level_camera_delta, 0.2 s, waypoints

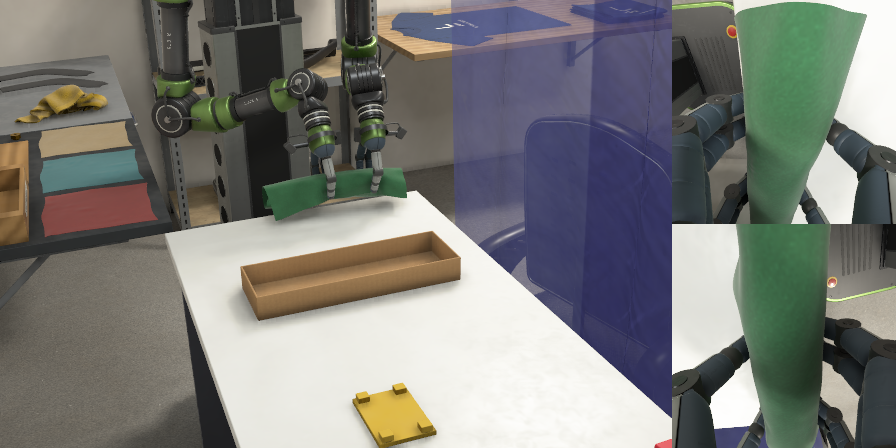R -55 756 1860, 7 100 2, -27 0 96, 43, tips 0 -30 145, 12 30 146, -12 31 146. L 46 756 1886, -7 100 -3, 26 -1 -96, 44, tips 0 30 145, 12 -31 146, -12 -31 146. Base. Camera 1604, -2 42 91, 100 5 0

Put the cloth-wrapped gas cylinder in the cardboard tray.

R499480447500500500485t500510498i500491498m500491498 L498482448500499499485t500490498i500508498m500509498 B500500500
